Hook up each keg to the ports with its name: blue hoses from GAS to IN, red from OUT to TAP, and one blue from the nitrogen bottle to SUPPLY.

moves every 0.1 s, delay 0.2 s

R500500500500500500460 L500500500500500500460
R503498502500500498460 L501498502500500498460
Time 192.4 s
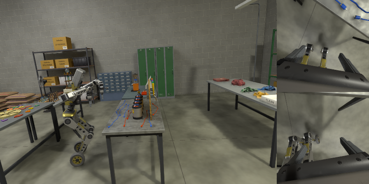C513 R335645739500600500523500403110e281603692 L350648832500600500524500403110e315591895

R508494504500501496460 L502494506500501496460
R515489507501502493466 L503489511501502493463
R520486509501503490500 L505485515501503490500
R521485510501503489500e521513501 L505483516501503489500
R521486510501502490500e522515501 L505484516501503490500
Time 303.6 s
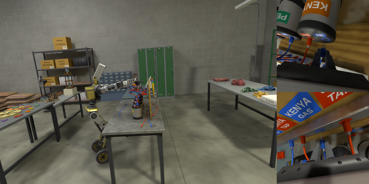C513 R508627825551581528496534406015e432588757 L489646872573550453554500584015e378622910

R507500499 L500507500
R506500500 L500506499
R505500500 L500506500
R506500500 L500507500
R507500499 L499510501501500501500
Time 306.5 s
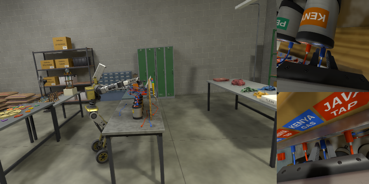C513 R514626825551582528496534406023e433588761 L488651872574549454554499584023e377625910

R491502500 L501492499
R485502501 L502484498500500500500
R485502502 L502484498499500499500
R489501502500500501500 L501488499
R494501502 L501493500
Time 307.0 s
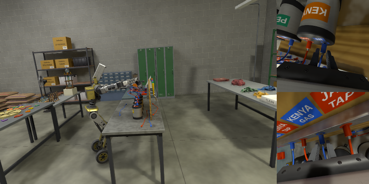C513 R508627825552581528497534406023e432588757 L489646871573550454554500584023e378621909

hold
hold
R501500500500500500486 L500501500500500500486
R500500500
L500500500
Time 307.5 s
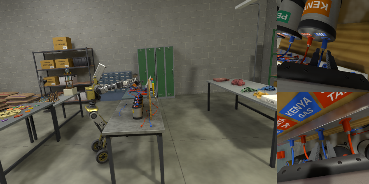C513 R507627826551581528496534406014e431588756 L489645871573550453554500584014e378620910

L500500500
R501500500 L500501500
R504500499 L500505500
R508500499500501499500 L500511501501500501500
R509500498500501498500 L499515501502500503500
R512501496500501497500 L499520501502500505500
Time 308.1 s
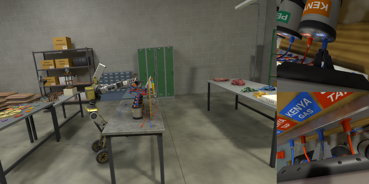C513 R508627825551581528496534406008e432588757 L489645871573549453554500584008e378621909

R514502496 L500524501502500505500
R515503496500501498500 L500527501503500505500
R517505496500502497500 L501530502503500506500
R519505495 L501529502503501506500
R522506494499502497500 L500534502503501507500
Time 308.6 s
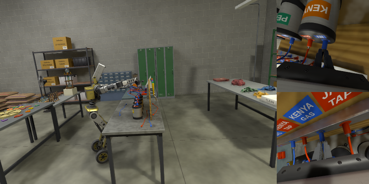C513 R508626825552580528497534406008e432588757 L488646871573551455553499585008e378621908

R524506494499503496500 L501538502503500508500
R525507493 L501539502504500509500
R524508494 L501538502
R518508496500501499500 L502528502501500506500
R511508499500500501500 L503516501499500503500
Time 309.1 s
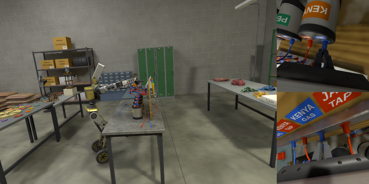C513 R508625825554580527497534406008e432588758 L488646871573551455554498584008e379621908

R508508500500501501500 L503510500500500502500
R506507500500501500503 L502505499500500502503
R505504499500500499503 L501505499501500502503
R505502499500500499495 L501504500501500502496
hold
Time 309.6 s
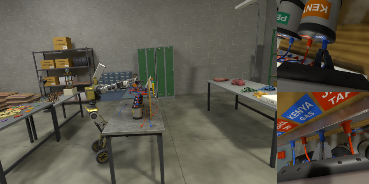C513 R508627826550582528496534406012e432589757 L489646871574549453553500585011e378622910

L501505500500500501497
hold
R505502499499501499497 L500504500
R503502499 L500502500
R502501499500500499500 L501499500500501500500
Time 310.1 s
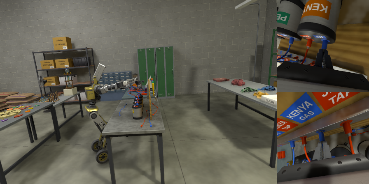C513 R508627826550582528496534406005e432589757 L489646871574549454553500585005e378622909

R501501500500500500508 L501499500500501500508
R501501500500500500500
R502501500500500499500 L500500500
R503501499 L500502500
hold
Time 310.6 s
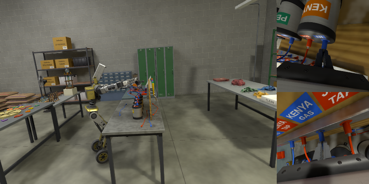C513 R508627826550582527496534406005e432588758 L489646871573550453554500584006e378621909

L500502500500500501500
hold
hold
R506501498500501498510
R508501497500501497504
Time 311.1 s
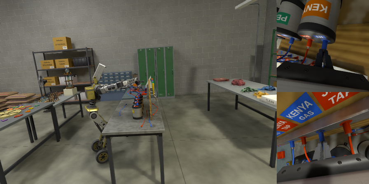C513 R508627826550582528496534406005e432588757 L489646871573550453554500584006e378622909

R511501496500501497500
R514502495500502497500
R516502495500502496500
R519502494
R519502493500502496500
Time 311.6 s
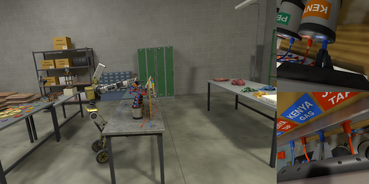C513 R508627826552581528497534406010e432589757 L489646871573550453554500584006e378622909

R519502493500502495500
R520502492
R521502492499503495500
hold
hold
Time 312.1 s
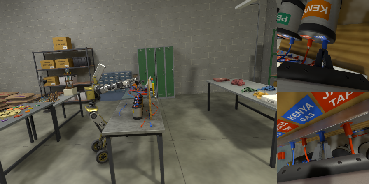C513 R509627826552580528497534406010e432589758 L489646871573550453554500584006e378622909

hold
R514502495500501497500
R507502497500500500500
R504502498
R502502499500501499497
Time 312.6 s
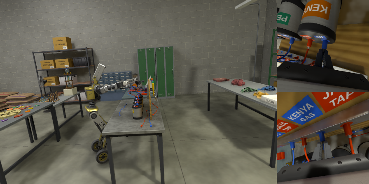C513 R509627826552581527497534406010e432589758 L489646871573550453554500584006e378622909

R501502499
hold
R500501500500500500500
R498501501500500501497
hold
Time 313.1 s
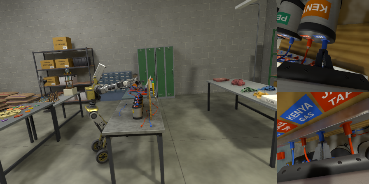C513 R509627825551581527496534406005e432589757 L489646871573550453554500584006e378622909

hold
R499501501500499500508
R500500500
hold
R500501501500500500500
hold
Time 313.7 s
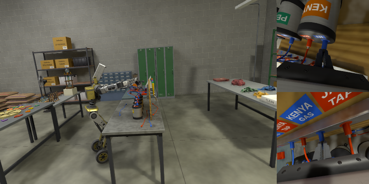C513 R509627825551581528496534406005e432589757 L489646871573550453554500584006e378622909

hold
hold
hold
R500500500500500500531 L500502500500500500531
hold
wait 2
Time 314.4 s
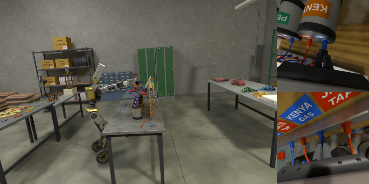C513 R509627826551581528496534406026e432589757 L489646871573549453554500584020e378622909

R499497499 L497499501
R497491499 L493497504
R493484499 L486496510
R490477498 L480494513
R488470497 L473494515502501501500
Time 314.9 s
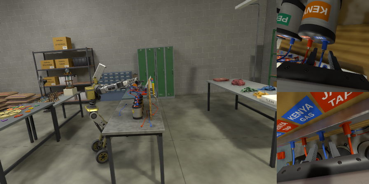C513 R508625825551581528496534406036e432588757 L488646872573550453554500584037e377622912

R484464496e492483494 L466495515505503502500
R475465496 L464497514509505504500
R463471497500502501500 L469500510512508505500
R454481497499506502500 L474502507514510506500
R450490497498510502500 L476503506515510506500
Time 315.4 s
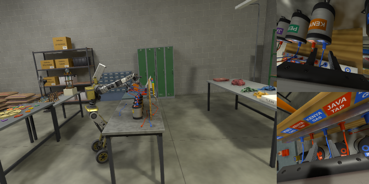C513 R499609823551581528496534406036e428581753 L472644879570555455557495582037e366620928

R449496498497514503500 L476503506515509506500
R450498498496517504500 L477504506515509507500
R451499498496518504500e493482505 L477504506516510506500
R451501496496518504500 L477505506516510506500
R450503493496518504500 L477506506515509506500
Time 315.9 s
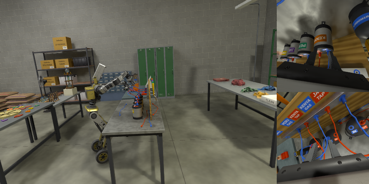C513 R470603821552585511472529408036e422573748 L457646883553576463573481565037e362611933

R451507491496518504500 L478507506515509506500
R454514487496518504500 L478508506515509506500
R458520482496518504500e493489500 L478509506515509506500
R464526477497519504500e490489496 L479510506515509506500
R471532473497519504500e495498493 L479510506515509507500
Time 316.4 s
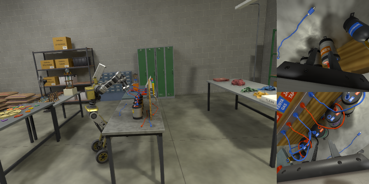C513 R446606816548587490444521420036e420568750 L445649886539589477585474546037e361606934

R479536470496518505500e501508491 L479511506515509507500
R485537469496518505500e503513489 L480512506515509506500
R488538469496518504500 L480512506515510506500
R491538469497518503500 L481512505515509506500
R492538469497518503500 L482512505515509506500
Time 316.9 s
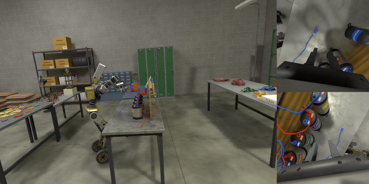C513 R432623801534589469419511443036e418569746 L433655889526597499594475523037e362602933

R492538469496518504500 L482513506515509506500
R491539470496517504500 L483514506515509506500
R491540470497516503500 L484515505515509506500
R491542471498513502500 L487517505515509506500
R491544472499508501500 L490519505515509506500
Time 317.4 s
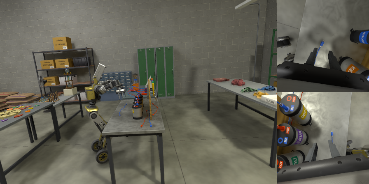C513 R427647782513587453403502476036e420585736 L422663893515595526599485497037e365600930

R491544476499504501500e493532483 L497523504514509506500
R491543481e493533484 L507528503512508505500
R492539485e493529488 L515528502509505504500
R492533490e495522491 L520524500
R493526494e498517496 L521518499
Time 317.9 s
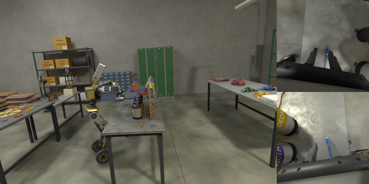C513 R422669769506587450401499488036e417598728 L420674895511588546598498480037e371603923

R494519497e501510499 L517512499
R496512499e502505501 L511507499
R499505500e501502500
hold
hold
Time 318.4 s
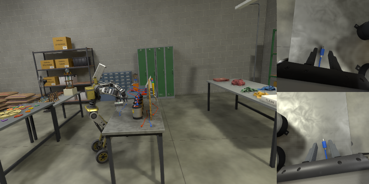C513 R419683766506587450401500488036e416607727 L430683895510587549598500479037e377609915

hold
R500507500 L501507501
R500515501500501500500 L501514501
R500519501 L500519500500501500500
R500519501500501500500e504510505 L500519500
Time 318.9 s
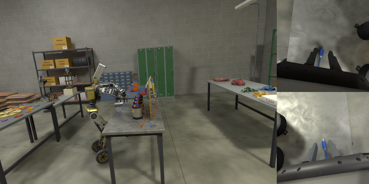C513 R419686766506587450401500488036e417607728 L430686895511587549598500479037e377611915

R500517500 L500516500
R500514500 L500514500
R500510501 L500510500
R500507500 L500507500
hold
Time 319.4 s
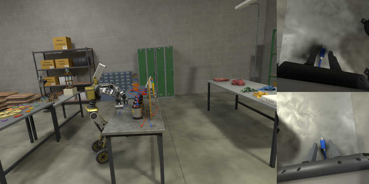C513 R419694766505586450401500489036e419611730 L430694895511587549598500478037e377615914

R500501500
R500500500500500500464 L500500500500500500464
hold
hold
hold
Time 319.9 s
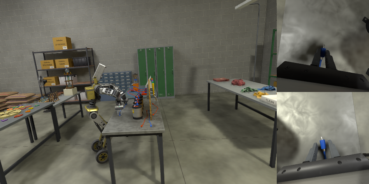C513 R419695766505586450401500489019e420612731 L430695895511587549597500478016e377616913

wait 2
R500495500 L500494500
R500489501 L500487500
R500482502 L499481501
R502477503 L496476502500499500500
R504474509500498500500 L490472507500495500500
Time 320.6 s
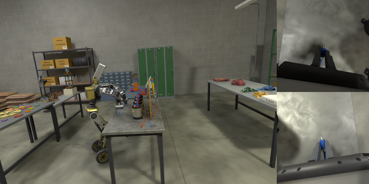C513 R419692766505587450401500489015e419610729 L430691895511587549597500478015e377613914

R507472517500495500500 L482472512500491500500
R512475527500491500500 L474476517500487500500
R516480536500488500500 L468482521500483500500
R519484541500486500500e526489538 L466486523500482500500e491496513
R519487542500486500500 L465488523500483501500e480491523
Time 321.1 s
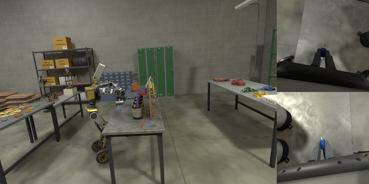C513 R422679774509587451402500481015e422607733 L422678900506587550600499490015e372606922

R518489540500487500500 L466489523500484500500
R516490537500488500500 L468491521500484500500
R514491532500490500500 L473492517500486501500
R512493527501491499500 L477493515500489501500
R509494521501493500500 L482494512500491500500
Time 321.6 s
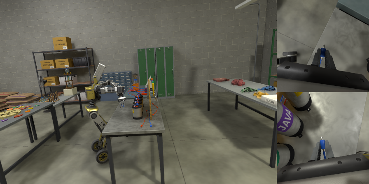C513 R432672796521586454409499457015e433603753 L403672912490587549597499523015e361602934

R507495515500495500500 L487495508500493500500
R504498508 L493498504
hold
hold
hold
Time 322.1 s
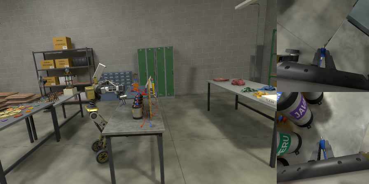C513 R436669807526586457415500447015e435601762 L394669917482587546593500537015e354600939

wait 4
B502500505
B506500518
L500500501 B512500535
R500500501500499500500 B517501549
L500500501 B520501558
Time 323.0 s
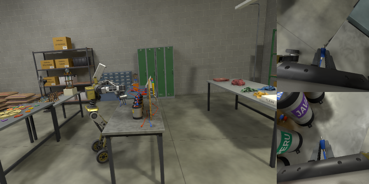C513 R438669811528587458417500444015e441601769 L392669920480587546592500540015e350600942

R500500501 B521501560
L499500500500499500500 B519501554
L500500500 B514501542
L500499499500500500500 B508500525
hold
